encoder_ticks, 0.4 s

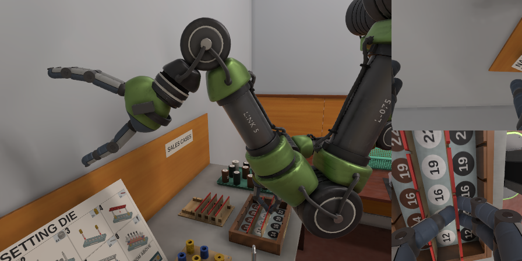R joints -36 -16 110 -21 -69 -140, 347 -67 79, -13 -2 -99, -99 3 13, 0, tips 0 -8 144, 12 6 146, -12 7 146. L joints 27 14 137 0 -108 0, 559 469 521, 88 46 -13, -11 -6 -99, 126, tips 0 75 145, 12 -74 147, -12 -74 147. Torso joints 732. Base. Camera 201 748 604, 44 -86 -28, -90 -44 -6
1644,1862,3302,1805,1268,456,0,0,-8,144,12,6,146,-12,7,146,2358,2204,3610,2044,816,2051,126,0,75,145,12,-74,147,-12,-74,147,732,0,0,2048

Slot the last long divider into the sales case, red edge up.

1655,1855,3300,1816,1286,451,0,0,4,139,12,-5,140,-12,-5,141,2358,2204,3610,2044,816,2051,126,0,75,145,12,-74,147,-12,-74,147,732,0,0,2048
